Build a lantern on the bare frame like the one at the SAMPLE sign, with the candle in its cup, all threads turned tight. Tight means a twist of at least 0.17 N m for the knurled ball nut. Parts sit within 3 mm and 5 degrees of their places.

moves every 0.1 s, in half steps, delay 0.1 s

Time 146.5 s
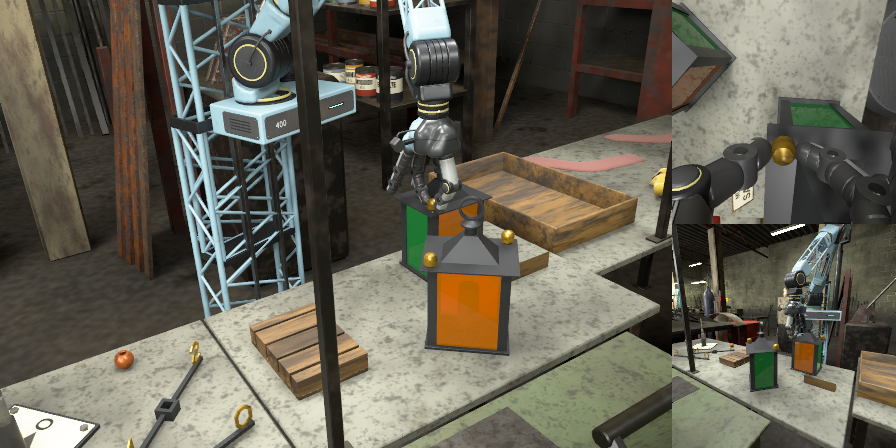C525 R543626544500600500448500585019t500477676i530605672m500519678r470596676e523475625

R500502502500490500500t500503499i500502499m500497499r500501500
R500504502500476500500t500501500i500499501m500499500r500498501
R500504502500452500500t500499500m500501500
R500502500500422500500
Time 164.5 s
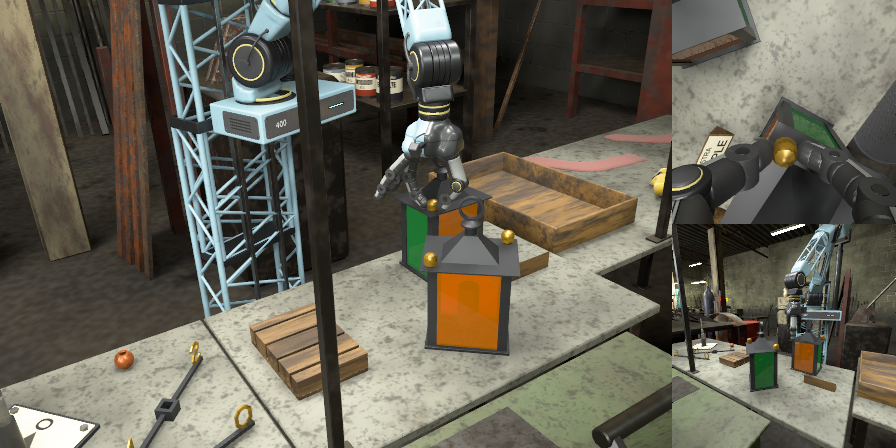C525 R543626543500600499422500563018t500479675i530610668m500520677r470612668e521474622

R502500502500514500500
R500500500500464500500t500499499m500501499
R498500500500428500500t500499499i500501499
R498500500500408500500e457482468
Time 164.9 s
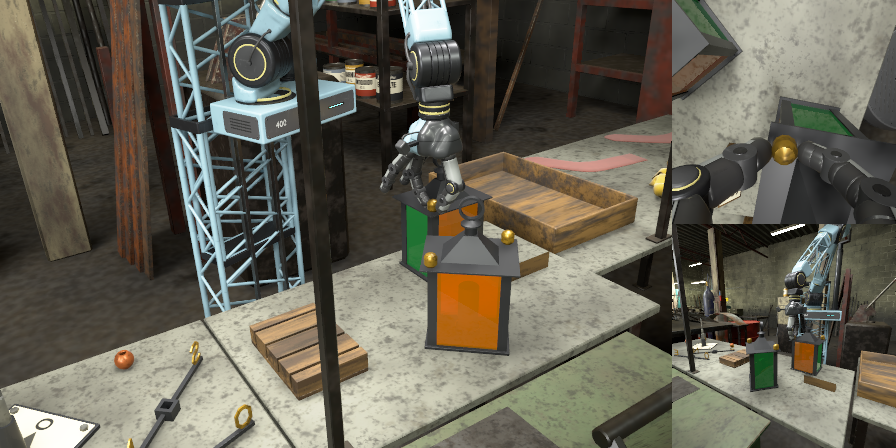C525 R543626544500600500433500574022t500477676i530615664m500522678r470616664e523475623

R500500500500400500500
R500498498500400500500
R500498500500400500500
R500498500500402498500t500499501i500509493m500501501r500508493
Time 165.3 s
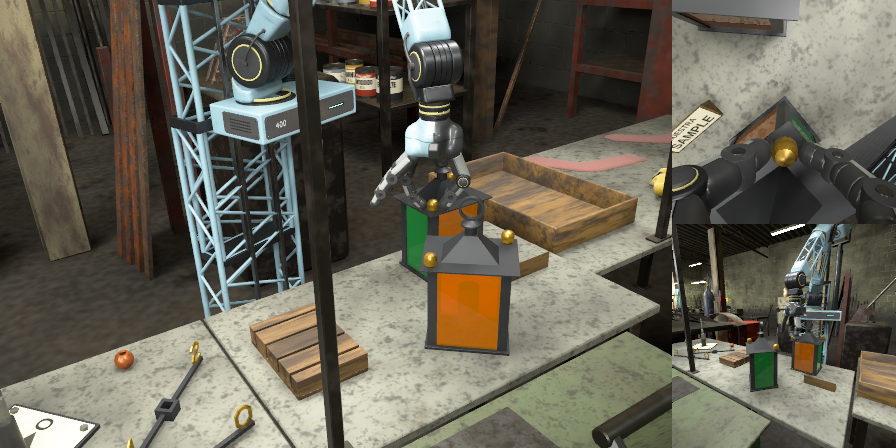C525 R543627544500600499401500511023t500476675i530616664m500523677r470616664e514471616

R498498500500402498500t500502501m500498501
R498500500500402500500t500501500i500506495m500497499r500506495
R500500500500442500500t500507498i500496503m500489497r500496503
R500500500500506500500t500511496i500493506m500484494r500492506
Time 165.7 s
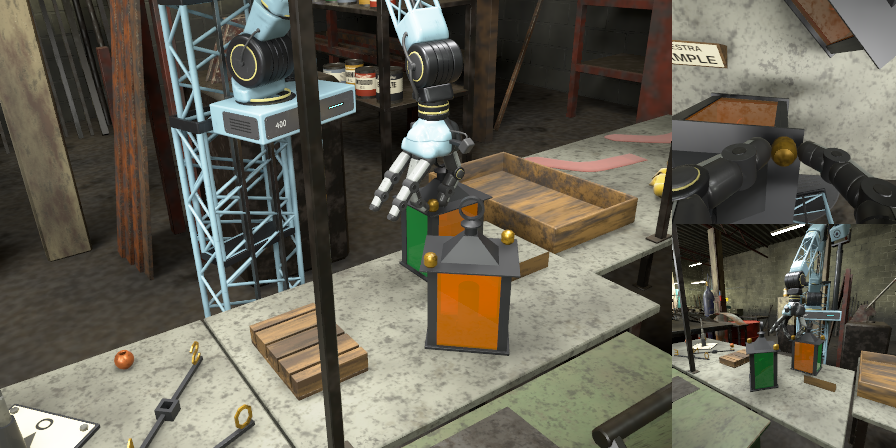C525 R543626544500600499420500439022t500477676i530623658m500522678r470623658e506469610

R500500500500560500500t500511496i500492506m500485494r500492506
R502500500500590500500t500512496i500492506m500484495r500492506
R502498500500600500500i500492505m500484494r500492505
R500498500500600500500i500492505r500492505
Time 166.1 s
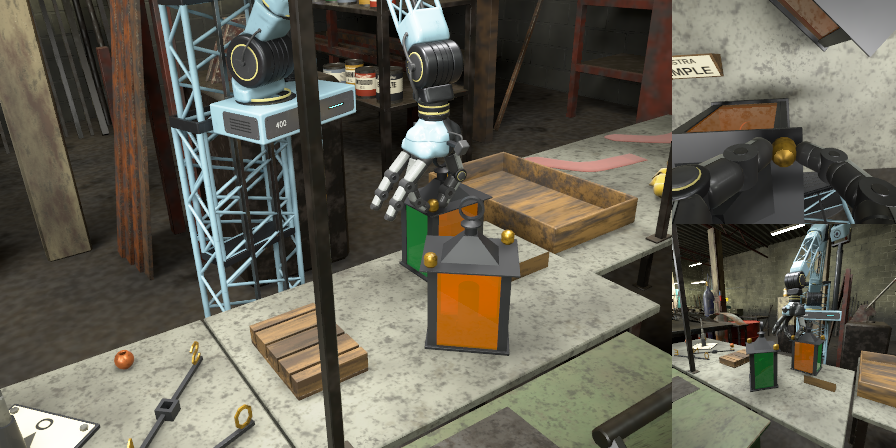C525 R543627544500600499405500468018t500478675i530615664m500520677r470615665e510470613

R500500500500598500500i500492505r500492505
R500500500500598500500i500493504r500492504
R500500500500598500500i500493504r500492504e536514527
R500500500500596502500i500493504r500494504
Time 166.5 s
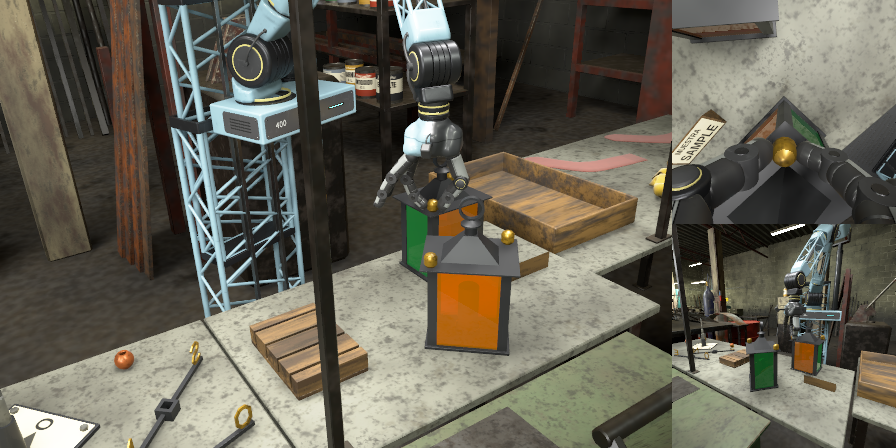C525 R543627544500600500409500542018t500479675i530605670m500520677r470604671e518473619

R500500500500584502500
R502500500500548500500i500494503r500495503
hold
R500500500500500500500
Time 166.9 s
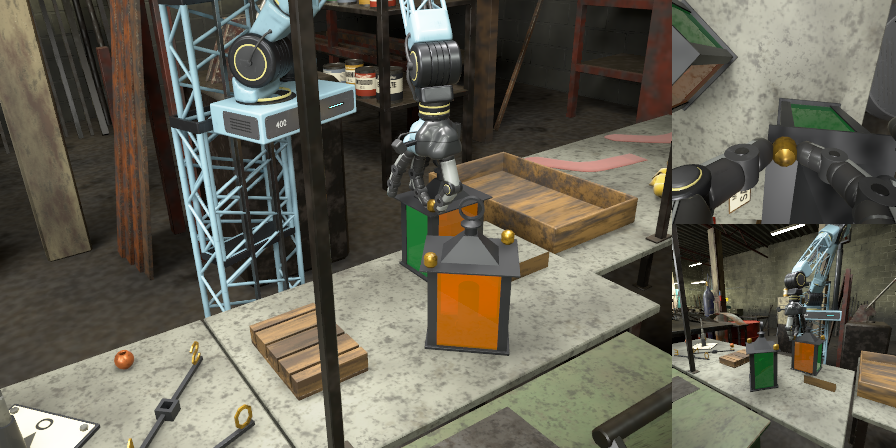C525 R543626544500600500447500585018t500479675i530598674m500520677r470598675e524476624

hold
R502500502500494500500t500507498m500488496
R502500502500482500500t500502499m500496499
R500500502500462500500t500499500i500501500m500501500r500501500
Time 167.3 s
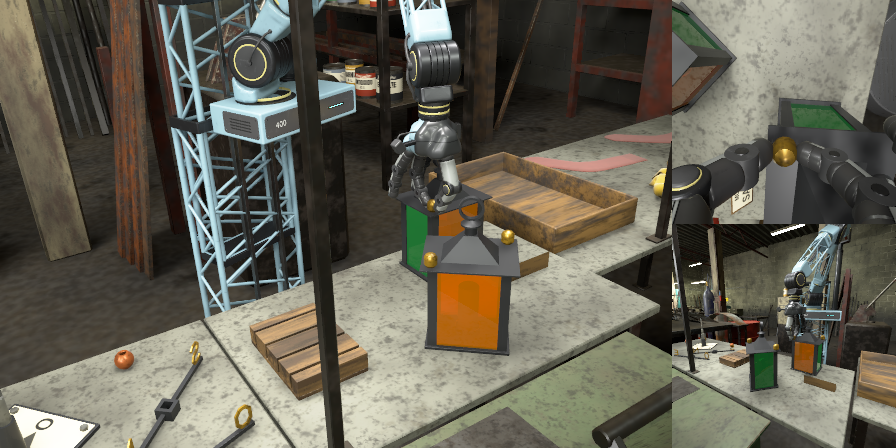C525 R543626544500600500447500585018t500479675i530596675m500520677r470596676e524476624

R500500502500432500500
R500500500500410500500m500501500
R500500500500400500500t500499500i500499500m500501500r500499500
R500500500500400498500
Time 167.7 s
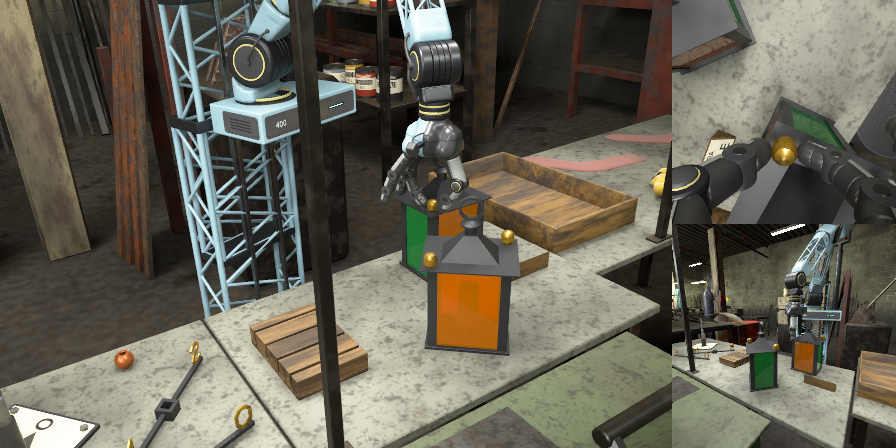C525 R543627544499600499415500552022t500477675i530597675m500522677r470597676e519473621

R500498500500400498500
R498498500500400500500
R500500500500402500500t500503500i500529481m500501500r500529481
R500500500500402500500t500504499i500528483m500495499r500527482e457490466
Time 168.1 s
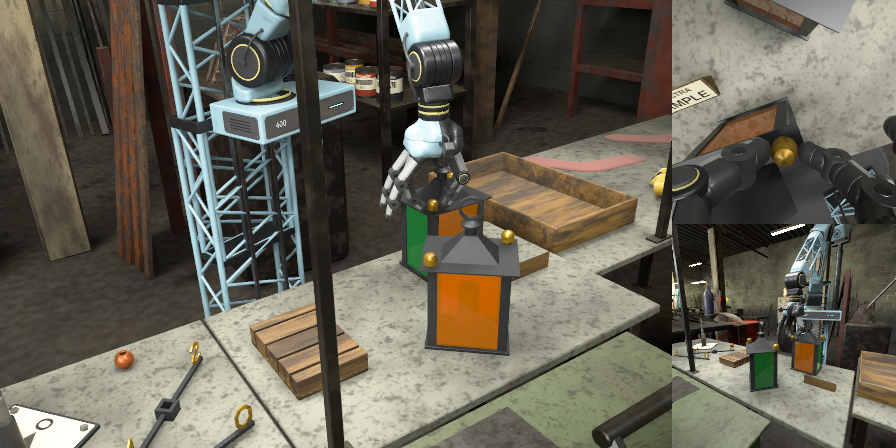C525 R543627544500600499402500478023t500476676i530595675m500523678r470596676e511470614

R500498500500426500500t500508497i500514491m500487496r500514491
R498498500502488498500t500511496i500492505m500482494r500494505
R500500502502544498500i500492506r500492506
R500498502500580500500t500512496i500492505m500484494r500492506
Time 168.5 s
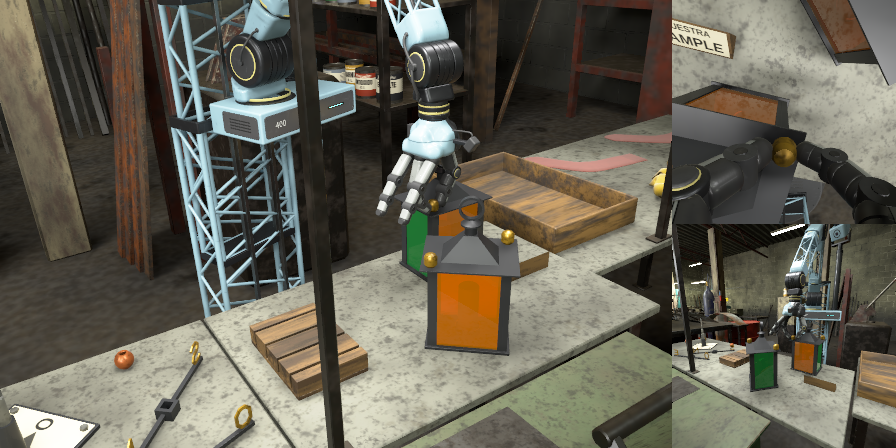C525 R543627544500600500423500437018t500478675i530616664m500520677r470617663e505469609

R500498502500598502500i500492505r500492505
R500500502500602502500i500492505r500492505
R500500502500600500500i500492505r500492505
R500498502500600500500i500492504r500492504
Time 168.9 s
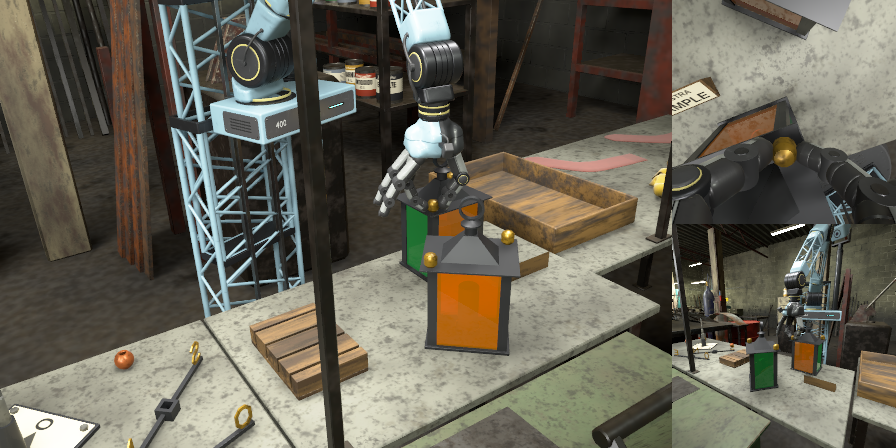C525 R543627544500600500400500499017t500479675i530606670m500520677r470606670e513471615

R500500502500598502500t500510497i500494503m500486495
R500500502500596502500t500504498i500501500m500494498r500501500
R500500502500590500500t500500499i500505497m500501500r500505497
Rt500499500
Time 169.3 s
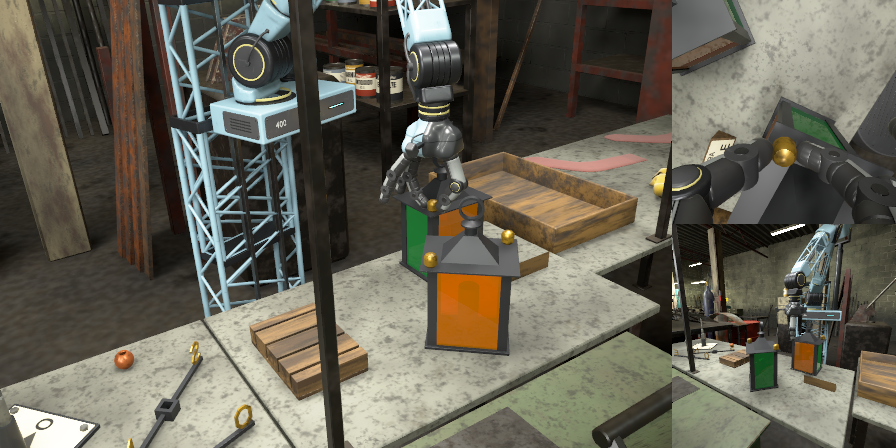C525 R543627544500600500427500568018t500478675i530600674m500520677r470600674e521474622

R502500500500494500500m500501500
R500498500500446500500t500499500r500502499
R498498500500416500500m500501500r500501500
R500500500500402500500
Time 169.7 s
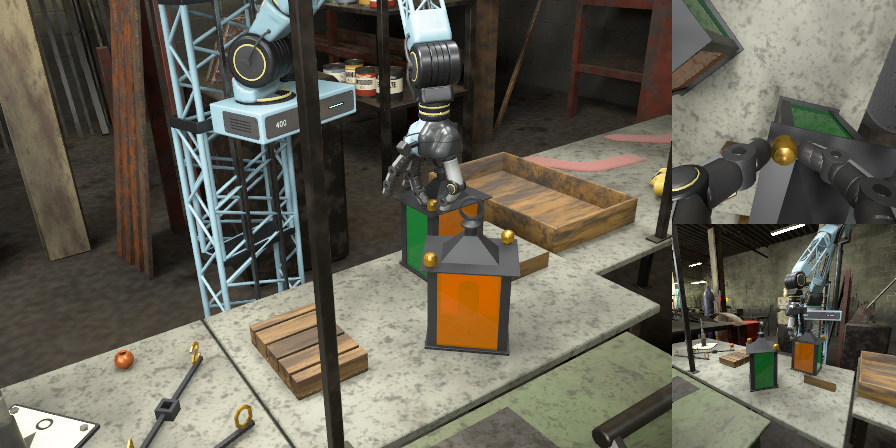C525 R543627544500600500429500570022t500476675i530604671m500522677r470604671e522475622

R500500500500400500500
R500498500500402500500
R500498500500402498500
R500500500500400498500t500501501i500521486m500499501r500520485
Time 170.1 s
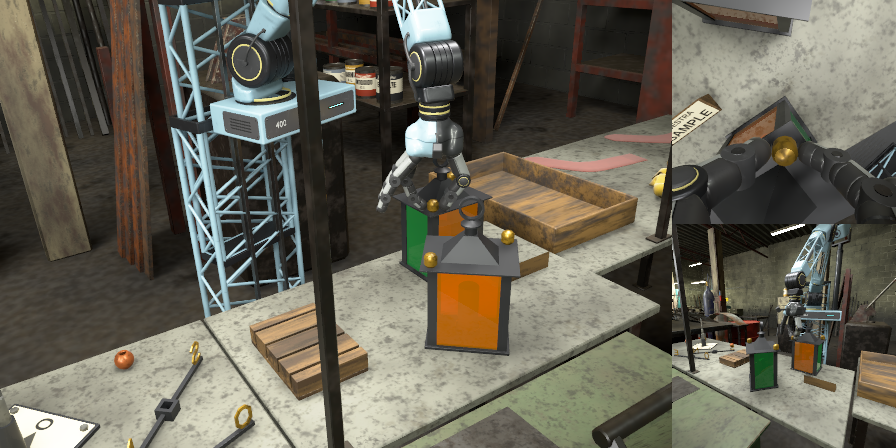C525 R543627544499600500400499503023t500476675i530604671m500523678r470605672e514471616

R498500500500400498500t500503501m500496501
R500498500500412500500t500503500i500514490m500495499r500514489e461492471
R500498500500468500500t500508497i500499500m500488495r500499501
R500500500500530500500t500511496i500493506m500483493r500492506
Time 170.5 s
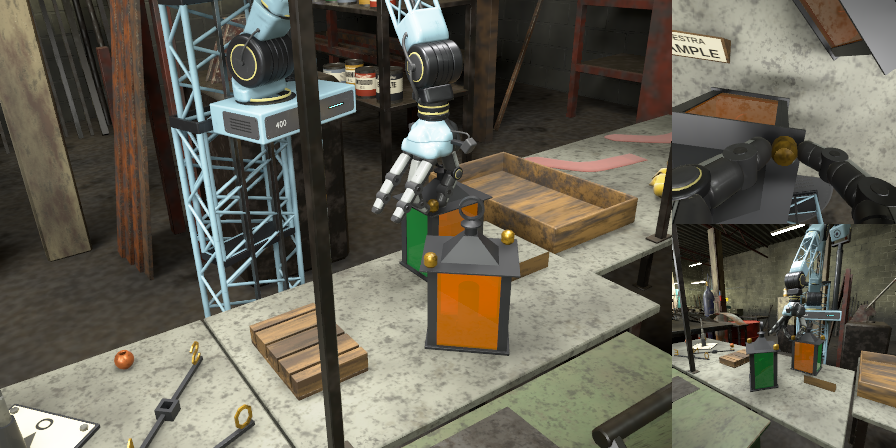C525 R543627544500600499424500435021t500477676i530623658m500521679r470623658e505469610

R500500500500574500500t500510496i500492506m500486494
R500498500500596500500t500510496i500492506m500485495r500492506
R500498500500600500500i500492506r500492505
R500498500500600500500i500492505r500492505
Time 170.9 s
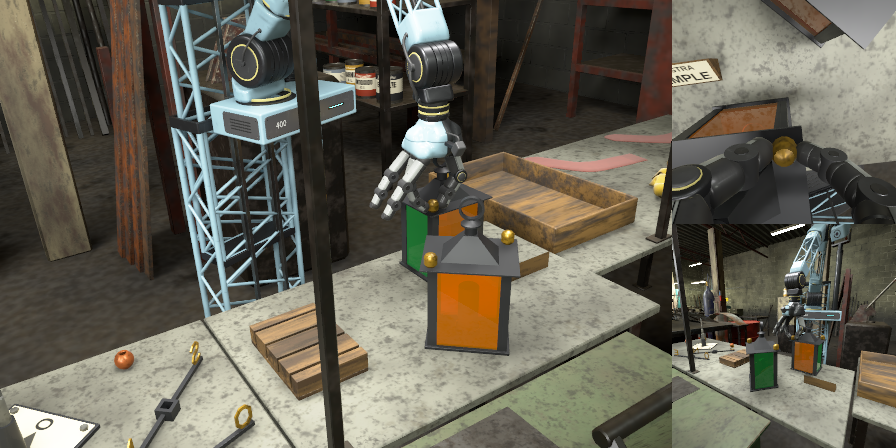C525 R543627544500600500403500475018t500479675i530614665m500520677r470614665e510470613

R500498500500600500500i500492505r500492505
R500498500500598502500i500493504m500486495r500492505
R500500500500596502500t500505499i500499501m500493498r500498501
R500500502500594502500t500501500i500504498m500499500r500504497
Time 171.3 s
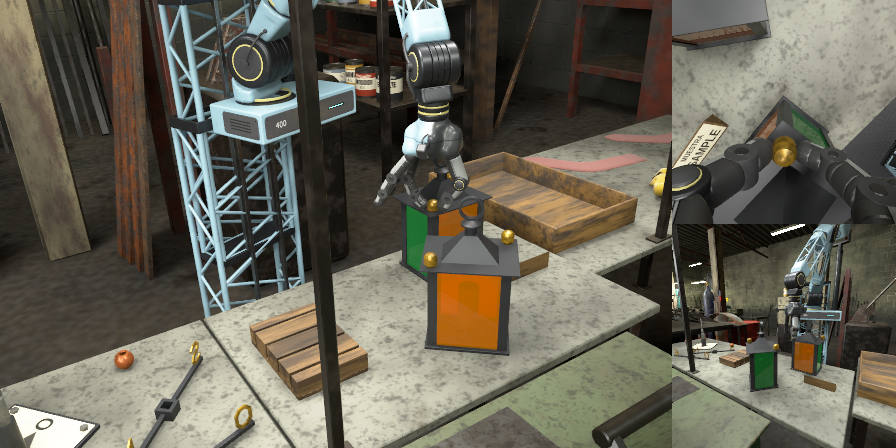C525 R543627544500600500413500549018t500479675i530605671m500520678r470604671e518473620

R500498502500562500500t500499500i500505497m500501500
R500500500500510500500
R500500500500460500500t500499499m500501499
R500500500500422500500
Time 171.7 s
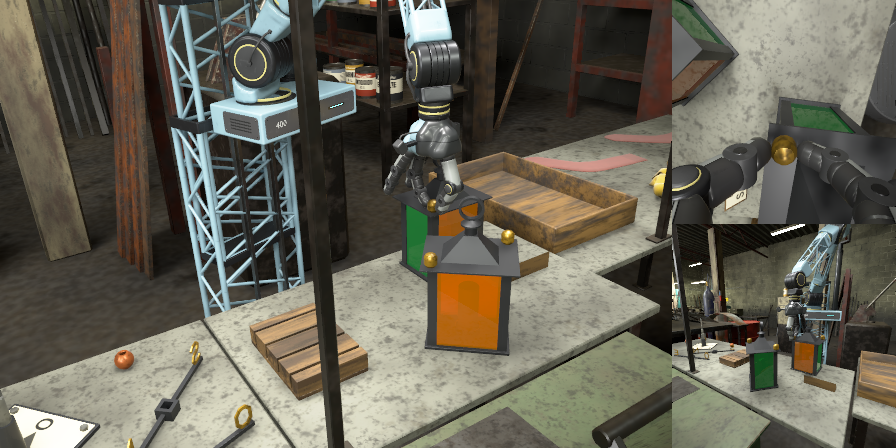C525 R543627544500600500441500581021t500477676i530609669m500521678r470608669e523476624

R498498500500404500500t500498500m500502500
R498498500500400500500
R500500500500402498500
R500500500500402498500i500503498r500504498
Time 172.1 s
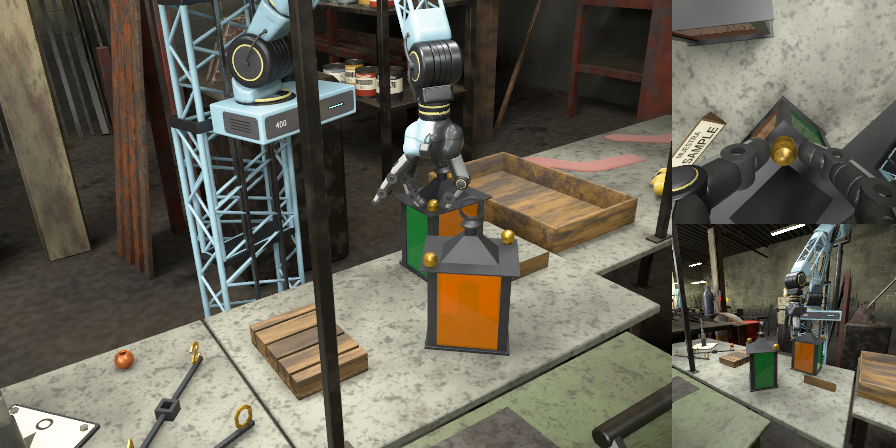C525 R543627544499600500404500527024t500475675i530610669m500523678r470608668e516472618

R500498500500402500500t500501500i500515488m500499500r500516489
R500498500500402500500t500504500m500496500
R500500500500402500500r500510492
R500500500500448498500t500501500i500503497m500497499r500503498
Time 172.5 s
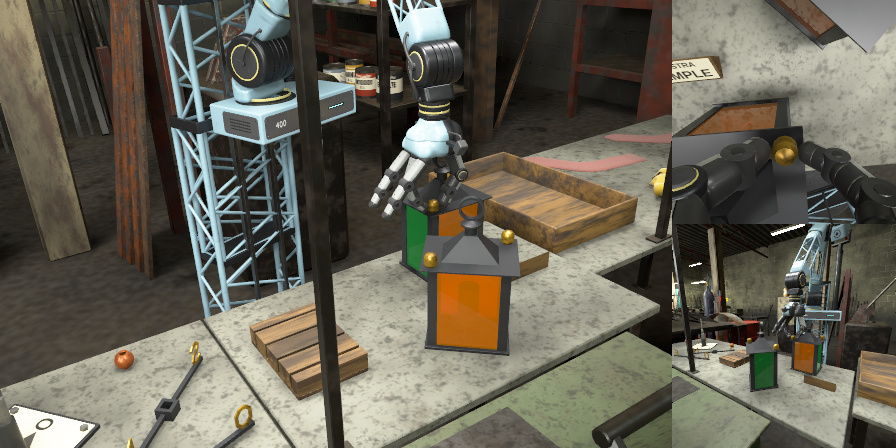C525 R543627544500600499411499454023t500476675i530621660m500523678r470621660e508470612

R500500500500514498500t500505498i500496503m500491496r500496503
R500500502500562500500t500510496i500493506m500485494r500493506e516504513
R500500500500590500500t500511496i500492506m500484494r500492506
R500498500500600500500t500511496i500492506m500483494r500492506
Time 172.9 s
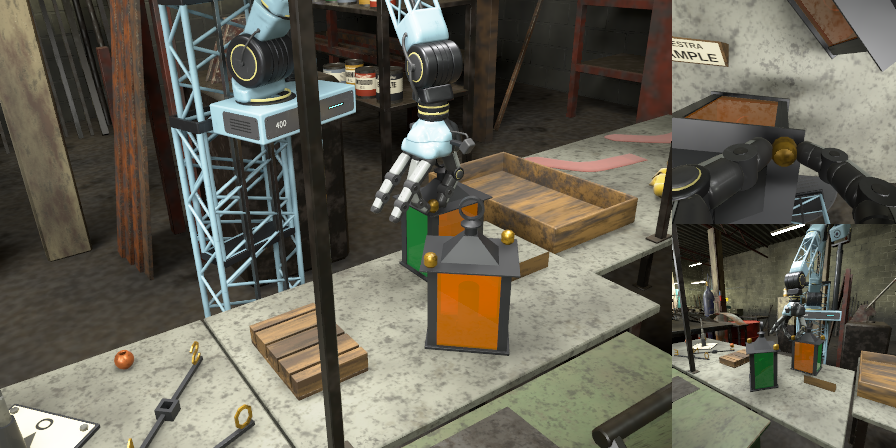C525 R543627544500600499412500452018t500478675i530620660m500520677r470620661e507470611

R500498502500600500500i500492506m500483494r500492506
R500498502500600502500i500492505r500492505
R500498500502600502500i500492505r500492505
R502500500500598500500i500492505r500492505
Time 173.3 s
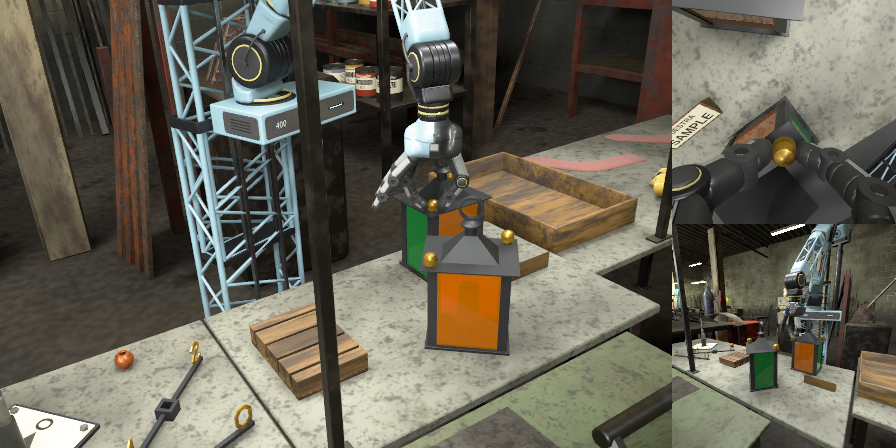C525 R543627544500600499403500526018t500478675i530610668m500519677r470610668e515472618

R500500502500594500500i500492505r500492505
R500498502500580500500i500492504r500492505
R502500500500544502500i500493504r500494503
Ri500494503
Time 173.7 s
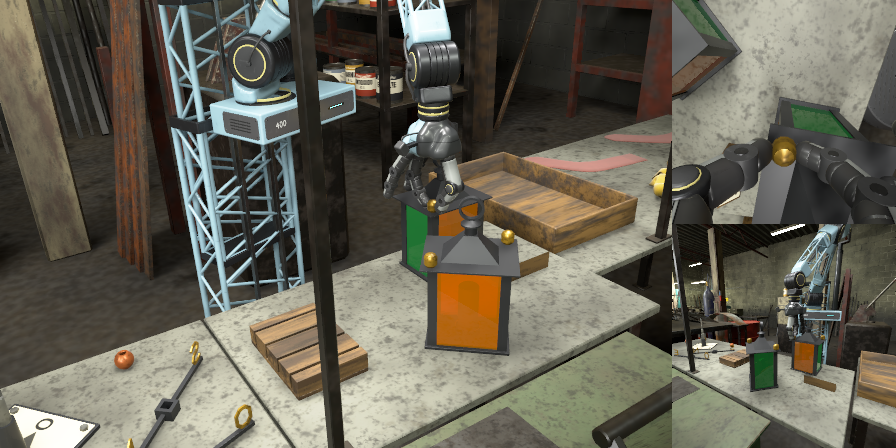C525 R543627544500600500443500582017t500479675i530600674m500519677r470601674e523476624

R500498500500500500500
Rm500484494r500498501
R500500502500494500500t500507497m500489496
R502500500500480500500t500502499i500501500m500497499r500499500
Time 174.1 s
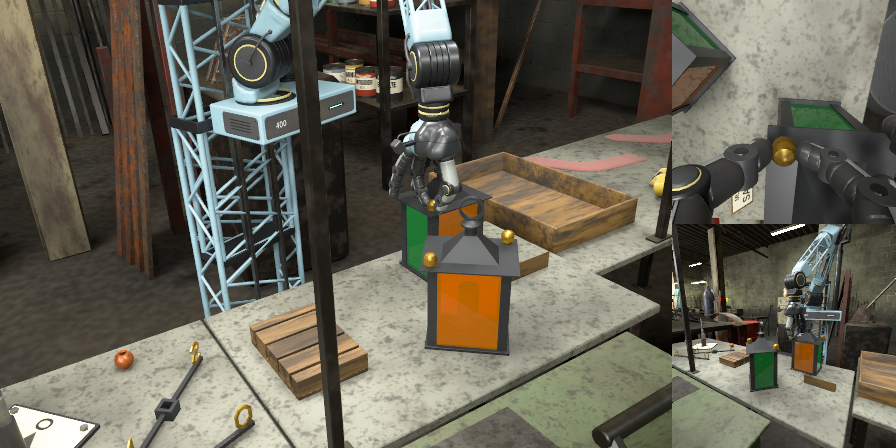C525 R543627544500600500448500585018t500478675i530595676m500519677r470597676e524476625

R502500500500458500500t500499500m500501500r500501499
R500500502500430500500
R500500500500410500500t500499500
R498500500500400500500t500499500m500501500r500501500
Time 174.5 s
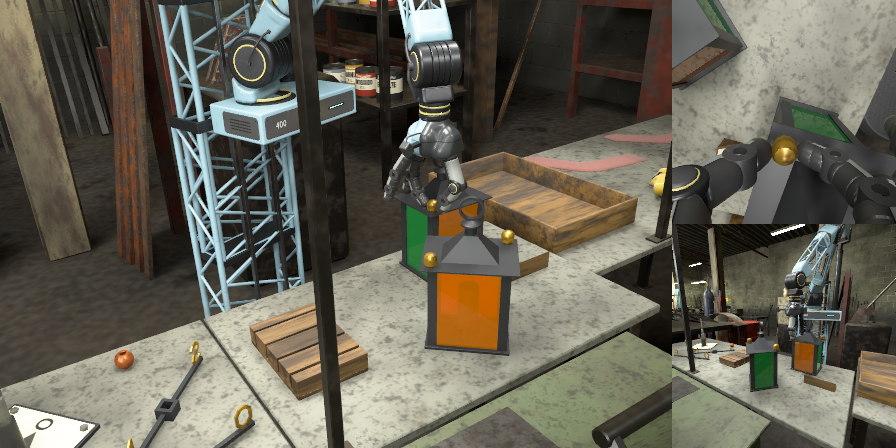C525 R543627544499600499424500565021t500477675i530596676m500521678r470596675e521475622

R498498500500400498500t500499500
R500498500500402498500t500499500
R500498500500402500500i500507496r500507497
R500498500500400500500t500503500i500529481m500497500r500527482
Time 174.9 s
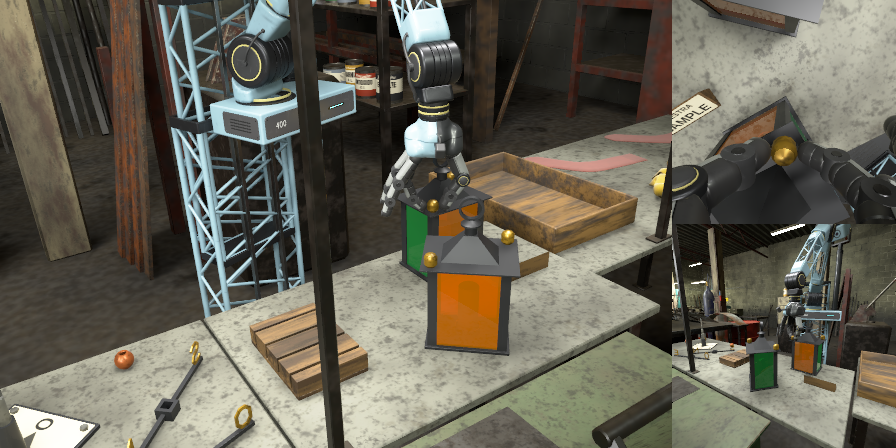C525 R543627544500600499400500496023t500476675i530596676m500522678r470598675e513471616

R500500500500400498500t500502500i500526482m500495499r500524483e458490464
R500500500500432498500t500506498i500512492m500488496r500510492
R500500498500494500500t500510496i500493505m500482493r500496503
R502500500500550500500t500511496i500492506r500492506
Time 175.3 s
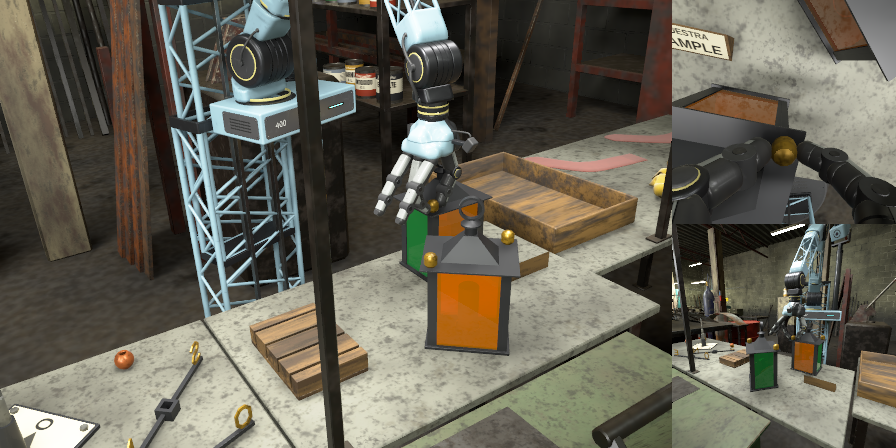C525 R543627544500600499425500434019t500477675i530621660m500520678r470620660e505469610

R502498502500584500500t500512496i500492506m500484494r500492506
R500498500500598500500i500492505m500483494r500492505
R500498500500602500500i500492505r500492505
R500498500500600500500i500492505r500492505
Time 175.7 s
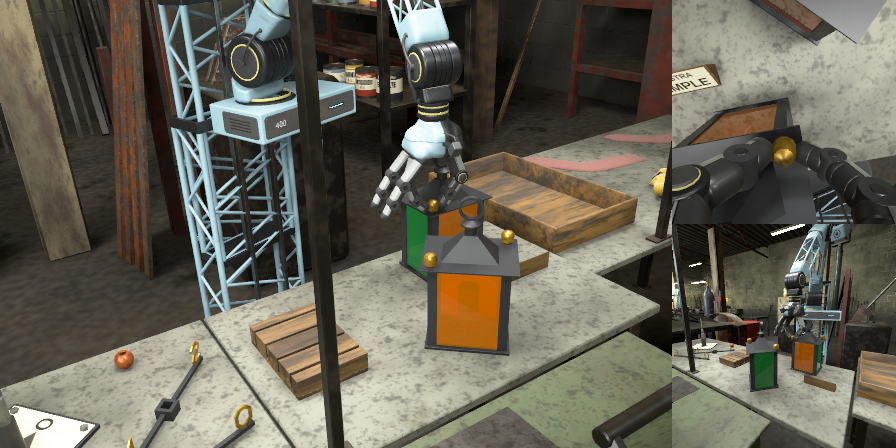C525 R543627544500600499402500482017t500478675i530610668m500519677r470611668e511471614

R500500500500598500500i500492505r500492505
R500500500500598502500t500509497i500494503m500486495r500494503e536516527
R500498500502596502500t500503499i500501499m500495498r500501499
R500500500500588500500t500499500i500505497m500501500r500505497
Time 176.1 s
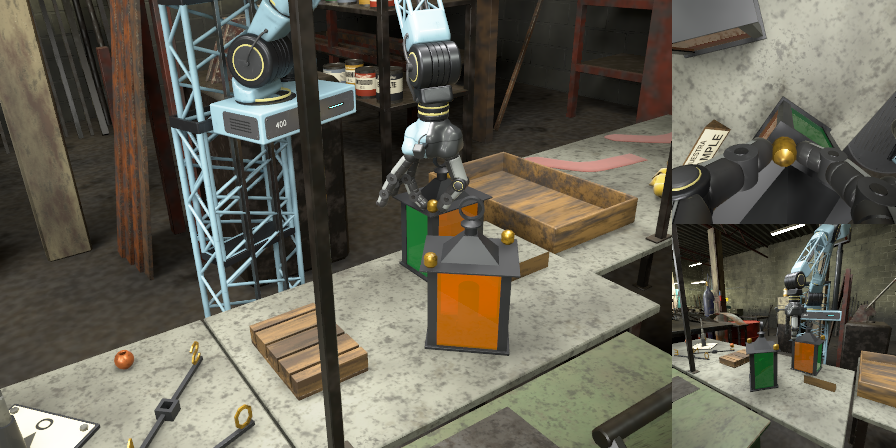C525 R543627544500600499416500555018t500479675i530600674m500519678r470601673e519474620

R500500500500542500500
R500498502500488500500t500499500
R498500500500444500500t500499500m500500499
R498500500500414500500t500498500m500501500
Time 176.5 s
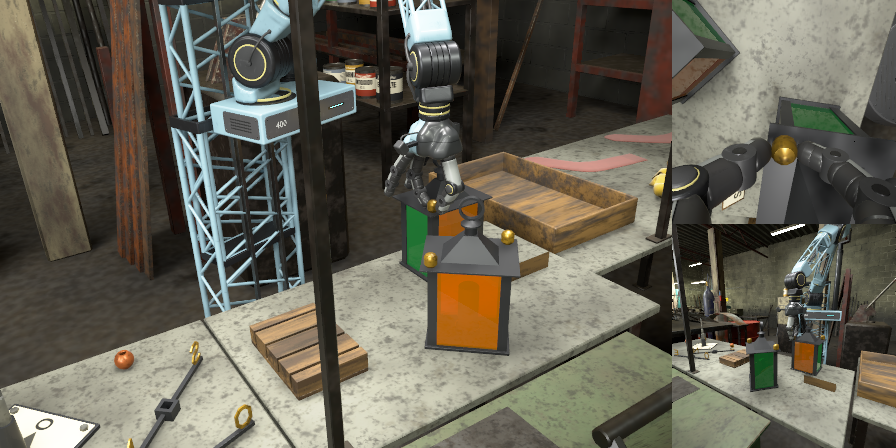C525 R543627544500600500438500578021t500477675i530605671m500521678r470606671e523475623

R500500500500402500500m500501500
R500498500500400500500
R500498500500400498500t500501500i500502499r500502499
R500500500500402498500t500501500i500503498m500501500r500503498
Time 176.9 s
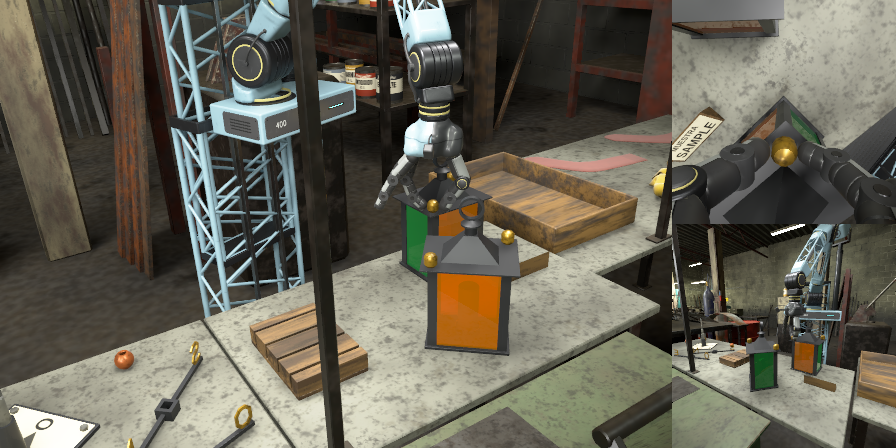C525 R543627544499600500402500520024t500475675i530605671m500522678r470606670e515472617

R500500500500402500500i500519486m500498500r500518487
R500498500500402500500t500499500m500500501
R500498500500416498500t500503499i500511491m500494498r500510492
R500500500500474498500t500508497i500497503m500487495r500499501
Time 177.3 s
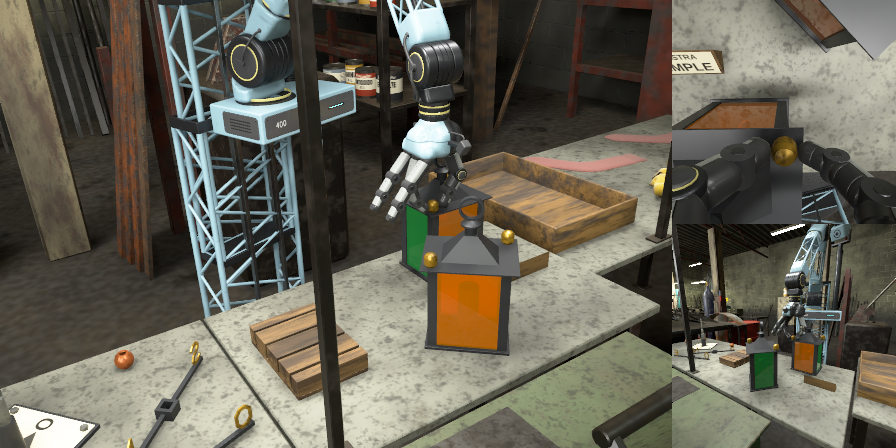C525 R543627544500600499415499447023t500476675i530620661m500522678r470621660e507470611

R500500500500534500500t500512496i500492506m500481493r500493506
R502500502500576500500m500484494r500492506
R500498502500596500500i500492506r500491507
R500498500500602500500i500497502m500483494r500492506
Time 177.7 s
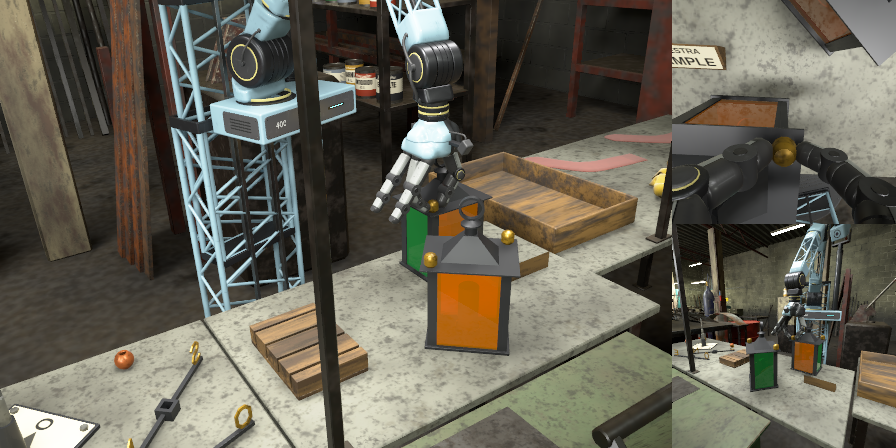C525 R543627544500600499409500458018t500478674i530613667m500520677r470617664e508470612

R500500500500602502500i500499501r500492505
R502500502500600500500m500484494r500495504
R502500500500598500500e534514526
R500500500500596500500t500504499i500501500m500492498r500501500
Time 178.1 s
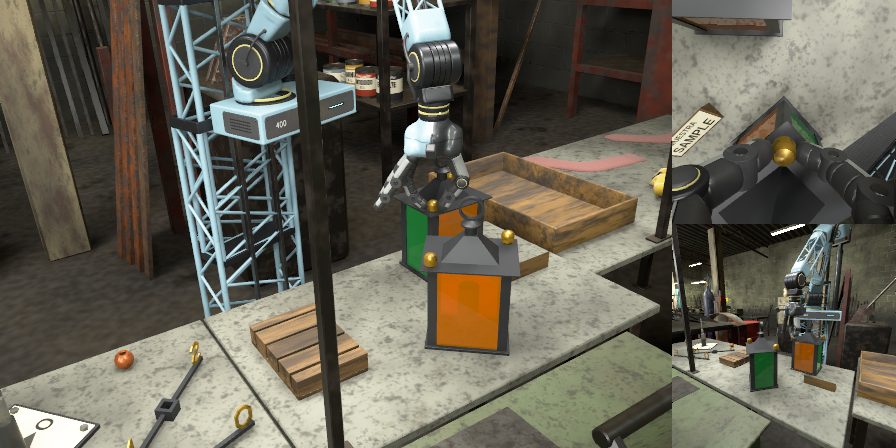C525 R543627544500600499406500533018t500478675i530607671m500519677r470607670e517473619

R500500500500592502500t500499500i500499501m500499500r500502499
R502500500500558502500m500501500
R502500500500506500500t500499500
R500500500500456500500
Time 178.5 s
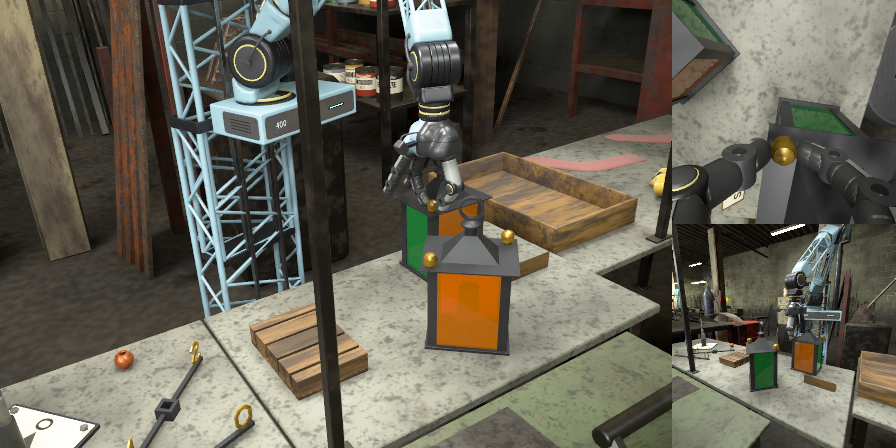C525 R543627544499600499442500582021t500477675i530607671m500521678r470609670e524476624

R498500500500420500500
R498500500500404500500
R498498500500400498500m500499499
R500498500500400498500
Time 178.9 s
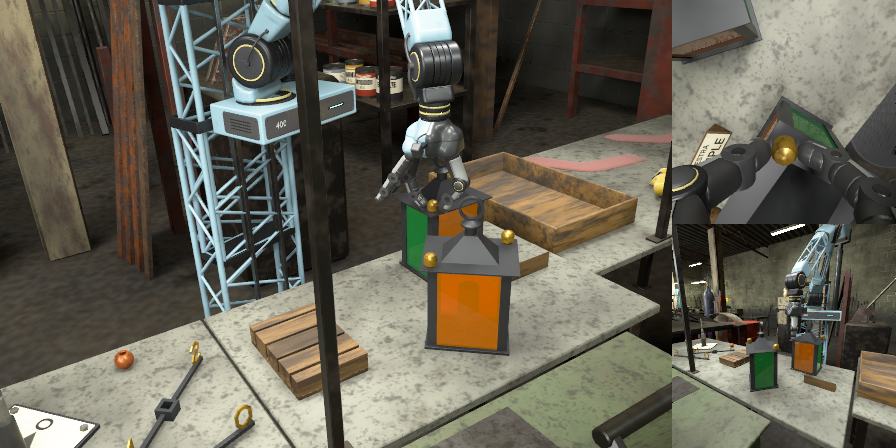C525 R543627544499600499410500543022t500476675i530607671m500522678r470610669e518473620

R500498500500400500500
R500500500500402500500i500516488r500515488
R500500500500402500500t500505499i500515489m500492498r500513490
R500500500500406498500t500509497i500507494m500485495r500505496
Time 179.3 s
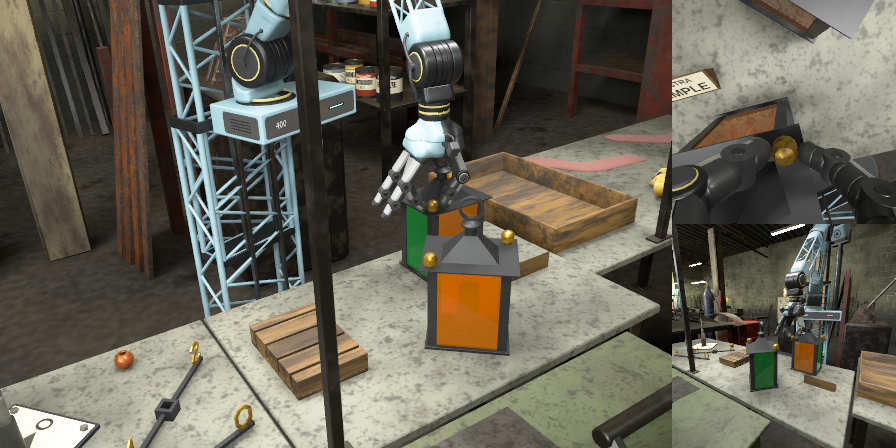C525 R543627544500600499405500469022t500476675i530610669m500522677r470613667e510470613

R500498500500454498500t500511496i500496503m500483494r500495504
R500498500500518500500i500493505m500483494r500492506
R502500500500566500500t500511496i500496503r500492506
R502498500500592500500i500498501r500492505
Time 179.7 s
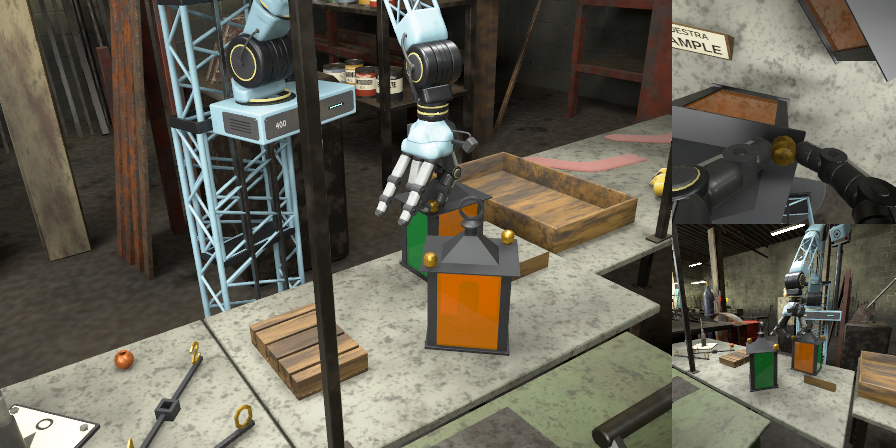C525 R543627544500600499420500440018t500478675i530611668m500519677r470616665e507469611

R500498500500602500500t500510497r500492505e534508524
R500500500500602500500i500501500r500493504
R500500500500600500500r500493504
R500500500500600500500r500494503
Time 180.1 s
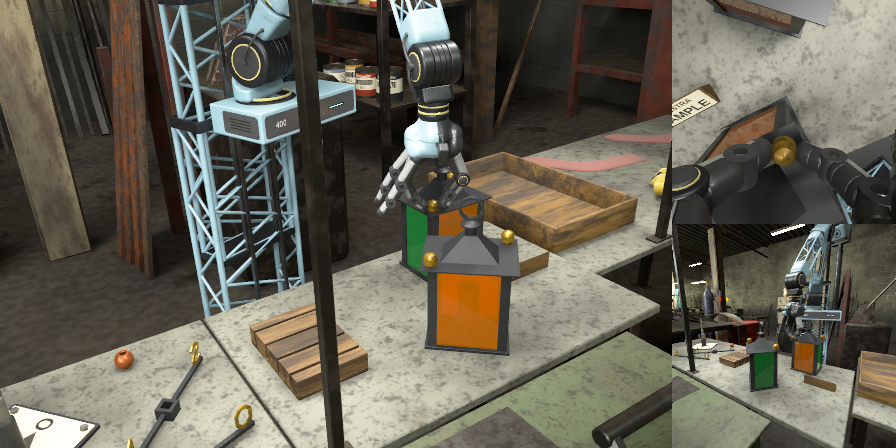C525 R543627544500600499400500509018t500478675i530605672m500519677r470606671e514471616

R500500500502598500500i500499500r500494503
R500500500502594502500i500496502r500495502
R500500500500578502500i500495503r500495502
R500500500498540500500i500494503r500496502
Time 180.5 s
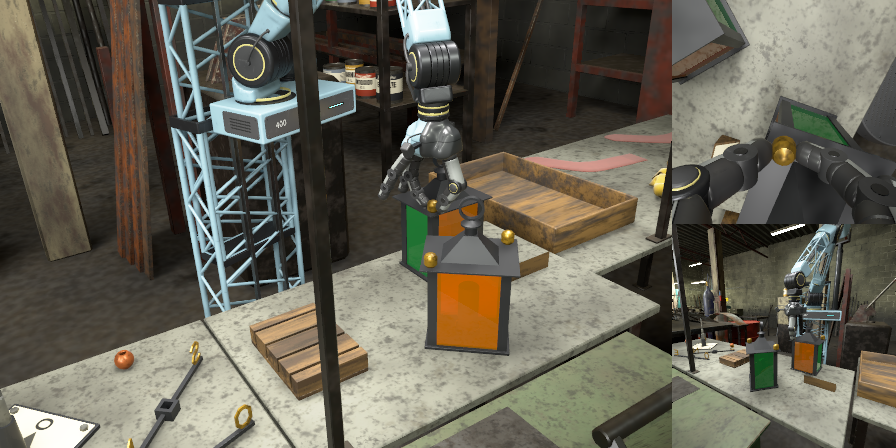C525 R543627544500600500433500574018t500478675i530605671m500519677r470599675e522475623

R500500500500510500500
hold
Ri500496502
R500500500500494500500t500506498i500498501m500490497
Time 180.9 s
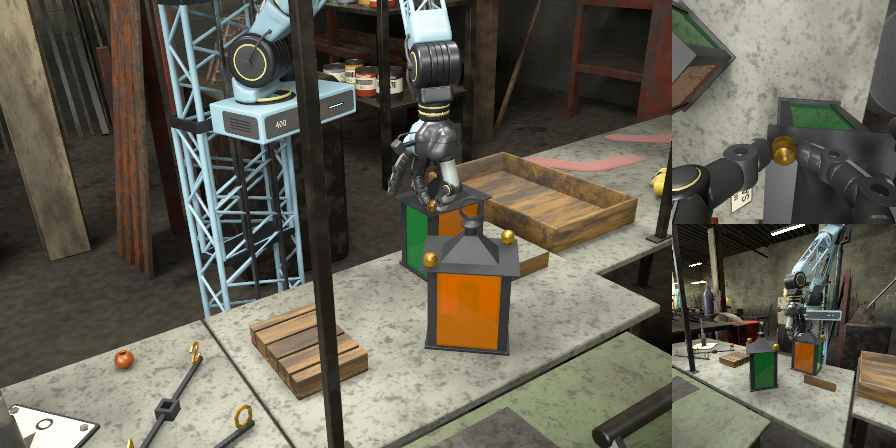C525 R543627544500600500447500585018t500478675i530600674m500520677r470595676e525476624

R500500500500480500500t500501500i500501500m500498500
R500500500500458500500t500499500i500502499m500501500
R500500502500430500500
R498500500500410500500t500499500
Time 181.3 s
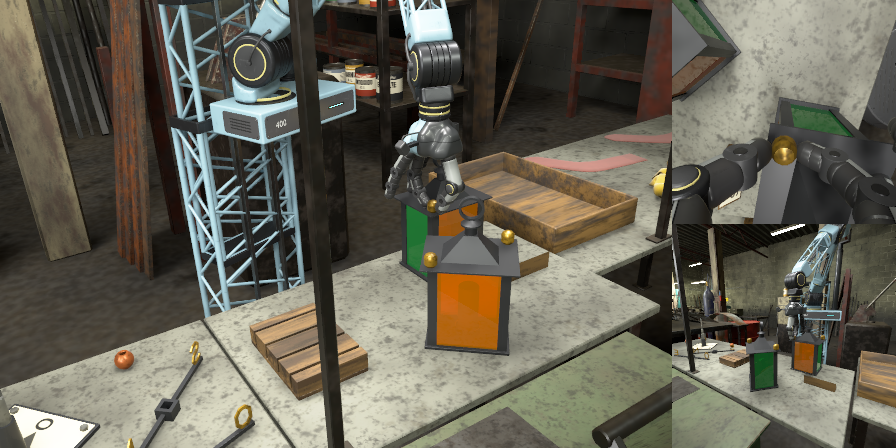C525 R543627544499600500434500575020t500477675i530599675m500521678r470595677e523475623

R500500500500404498500m500500499
R500500500500404498500
R500498500500404498500
R500498500500404500500t500502500i500525482m500502501r500530480
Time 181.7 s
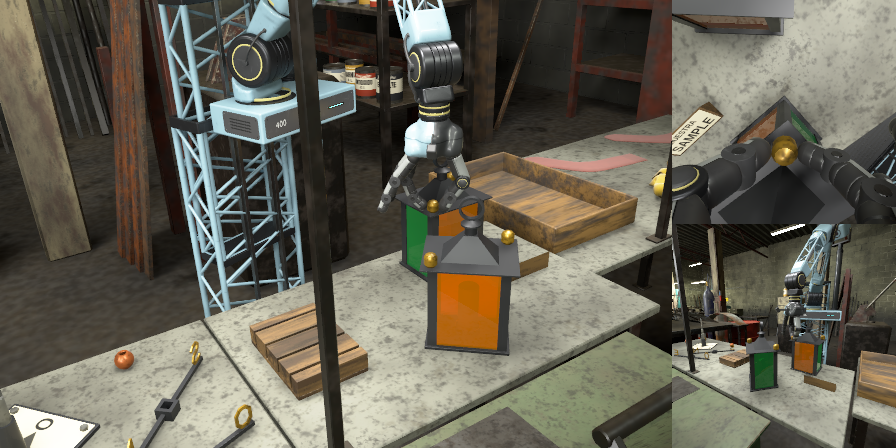C525 R543627544500600500401500514022t500476675i530600674m500522677r470595677e515472617

R500500498500404500500i500524483m500498500r500529481
R500500500500426498500t500507498i500513491m500490497r500516489
R498500500500484498500t500511496i500494504m500483494r500494504
R498500502500540500500i500492506m500484494r500492506
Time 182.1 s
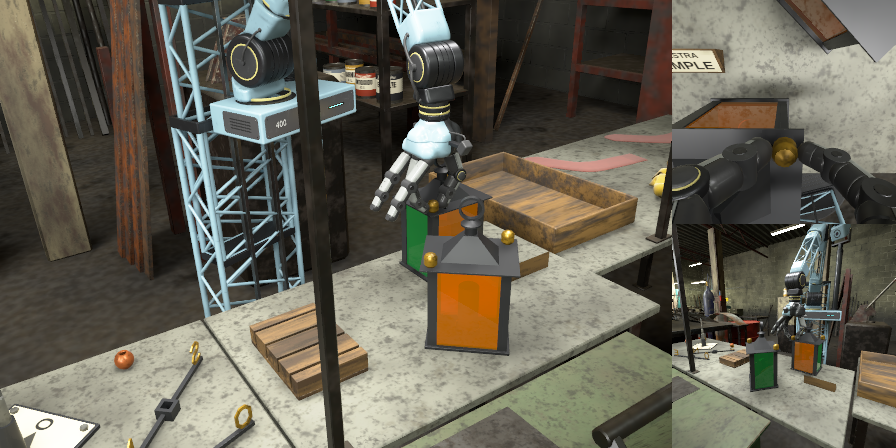C525 R543627544500600499414500449020t500478675i530621660m500521677r470620660e508470611

R500500502500576500500t500512496i500492506m500484495r500492505
R500498502500592500500i500492505r500492505e530510524
R500498502500598500500i500492505r500492505
R500500502500598502500i500492505m500484494r500493504
